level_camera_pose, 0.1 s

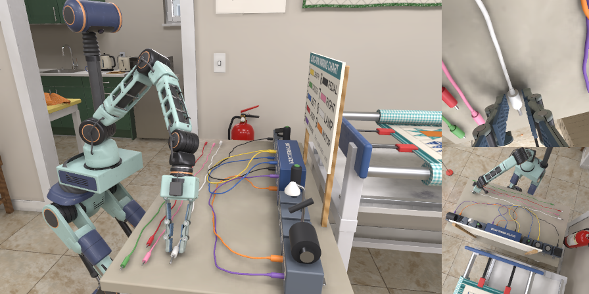R -124 522 652, -6 87 -50, 99 -1 -13, 24. Base. Camera 548, 0 35 94, 100 0 0
R469630413494587450599499487024 B500500500

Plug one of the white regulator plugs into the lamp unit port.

R469631413494587450599499487000
